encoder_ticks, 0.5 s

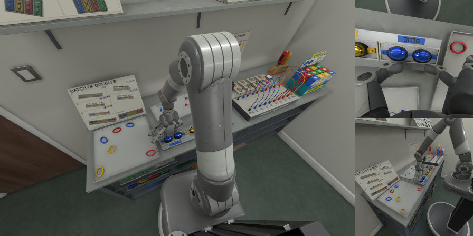R joints -6 22 4 122 -11 53 -110, 452 77 892, -17 3 -99, -22 97 7, 49, tips 0 -37 159, 30 125 157, 0 35 161, -30 124 157. Torso joints 730. Base. Camera 13 138 1593, 61 -15 -78, -24 -97 0
1982,2299,2090,3437,1918,2648,800,49,0,-37,159,30,125,157,0,35,161,-30,124,157,730,0,0,2048

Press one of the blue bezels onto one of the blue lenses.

1873,2353,2142,3341,1897,2664,896,50,0,-38,159,30,124,158,0,35,161,-30,124,157,730,0,0,2048
